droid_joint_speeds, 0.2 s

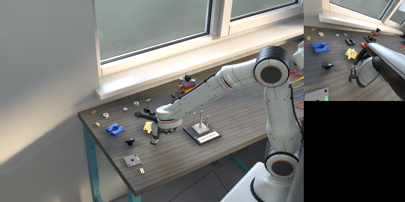R joints -24 10 126 -74 52 121, 578 84 29, 23 9 -97, 49 -87 4, 6, tips 25 46 155, 25 84 157, 9 63 90, -14 60 80, -31 59 73. Torso joints 348. Base. Camera -245 1021 1128, 54 -60 -59, -74 -67 0

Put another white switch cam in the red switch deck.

[0.33, 0.12, -0.36, 0.20, 0.49, -0.09, 1.00, 0.000, 0.000, 0.000, 0.000, 0.000, 0.000, 0.000, 0.003, -0.005, 0.002, 0.007, -0.004, 0.000, 0.000, 0.000, 0.000, 0.000, 0.000, 0.00]
